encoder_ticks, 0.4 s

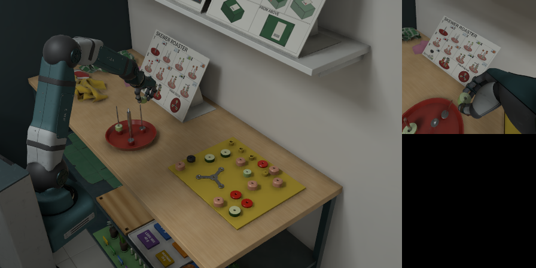R joints -13 20 108 12 27, 626 161 185, 4 29 -96, 99 -14 0, 21, tips 15 29 124, 24 66 125, 6 64 125. Torso joints 659. Base. Camera -461 -941 1081, 66 49 -57, 60 -80 0
1900,2277,3272,2188,2351,21,15,29,124,24,66,125,6,64,125,659,0,0,2048

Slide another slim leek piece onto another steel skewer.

1874,2317,3249,2166,2355,7,16,33,123,24,62,125,7,63,124,659,0,0,2048
